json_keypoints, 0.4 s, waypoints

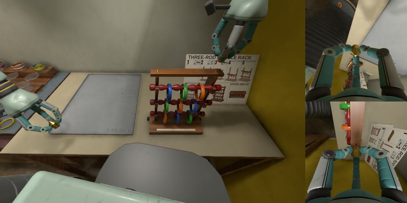R 482 -147 394, 0 0 -100, 95 -30 0, 22, tips 0 -18 146, 16 10 146, -17 11 146. L 252 437 180, -7 -38 -92, 45 81 -37, 22, tips 0 18 146, 18 -10 146, -16 -9 146. Base. Head 10 48. Camera 102 16 554, 66 12 -75, 17 -98 0
{"right": {"points": [482.5, -146.9, 514.4, 461.9, -140.9, 394.5, 502.0, -153.7, 394.4], "thumb": [0.0, -18.5, 145.9], "index": [15.8, 10.0, 146.4], "middle": [-17.0, 10.5, 146.3]}, "left": {"points": [261.3, 482.2, 291.2, 262.0, 454.2, 172.7, 242.9, 420.1, 188.1], "thumb": [0.0, 18.2, 146.2], "index": [17.6, -10.5, 145.8], "middle": [-15.8, -9.2, 146.4]}, "base": [0.0, 0.0, 0.000], "head": [0.175, 0.838]}

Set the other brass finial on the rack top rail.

{"right": {"points": [480.5, -148.0, 504.8, 467.4, -143.8, 384.9, 493.5, -151.3, 384.8], "thumb": [-1.0, -8.0, 141.1], "index": [-1.2, 4.7, 138.3], "middle": [3.8, 1.2, 135.3]}, "left": {"points": [321.1, 426.5, 330.9, 301.3, 347.1, 242.1, 297.5, 329.8, 262.6], "thumb": [1.0, 5.3, 140.2], "index": [-0.1, 0.6, 135.1], "middle": [-1.6, -2.3, 139.3]}, "base": [0.1, -0.1, 0.000], "head": [0.176, 0.838]}
